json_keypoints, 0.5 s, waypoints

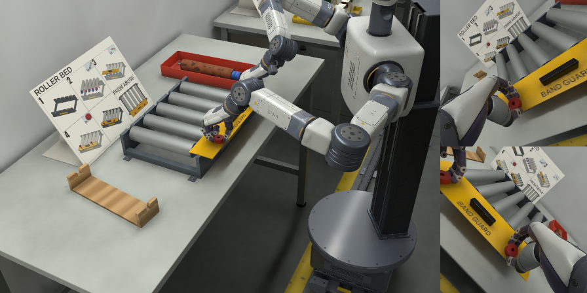R 468 10 107, 0 0 -100, 96 -29 0, 23, tips 12 27 124, 24 65 126, 6 65 125, -10 40 61, -21 40 55. L 593 215 107, 0 1 -100, -89 46 1, 21, tips 18 -29 124, 25 -64 125, 5 -66 125, -9 -40 60, -20 -39 55. Base. Camera 626 1478 1032, -2 -80 -60, -100 7 -5
{"right": {"points": [468.5, 9.3, 226.5, 447.6, 16.1, 106.6, 488.6, 3.6, 106.4], "thumb": [12.3, 27.2, 124.3], "index": [24.2, 65.4, 125.6], "middle": [6.2, 64.8, 124.7], "ring": [-10.1, 39.9, 60.6], "little": [-21.0, 40.1, 54.6]}, "left": {"points": [593.1, 213.1, 226.6, 574.2, 224.2, 106.8, 611.1, 205.1, 106.4], "thumb": [17.9, -28.8, 123.8], "index": [25.3, -64.3, 124.6], "middle": [5.2, -66.2, 124.6], "ring": [-9.4, -39.8, 60.1], "little": [-20.4, -39.2, 54.5]}, "base": [0.0, 0.0, 0.000]}

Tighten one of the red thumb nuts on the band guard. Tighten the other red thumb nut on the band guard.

{"right": {"points": [469.5, 10.2, 226.6, 465.4, 24.7, 106.6, 473.5, -3.7, 106.5], "thumb": [18.6, 35.4, 122.5], "index": [23.0, 60.3, 124.7], "middle": [5.9, 62.7, 124.1], "ring": [-10.0, 41.1, 56.7], "little": [-21.4, 41.0, 51.9]}, "left": {"points": [594.1, 215.4, 226.6, 592.4, 229.6, 106.6, 595.4, 201.5, 106.5], "thumb": [13.3, -41.3, 120.0], "index": [22.9, -58.2, 123.3], "middle": [6.4, -59.3, 122.7], "ring": [-10.4, -40.8, 57.3], "little": [-20.8, -40.3, 52.2]}, "base": [-0.1, 0.1, 0.000]}
